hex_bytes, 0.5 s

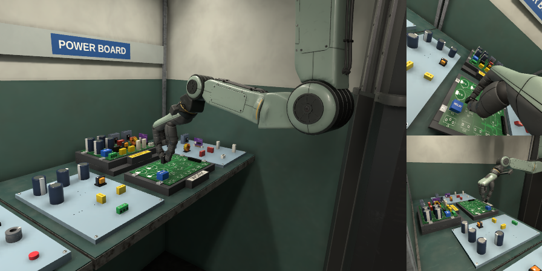R -113 280 834, -2 100 0, -77 -2 63, 0, tips 19 43 148, 22 68 150, 8 54 76, -13 51 68. Camera 370, 1 24 97, 100 -4 0

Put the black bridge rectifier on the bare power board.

6BB7ED9A4800800800FF8800800800800800800800800800800800800
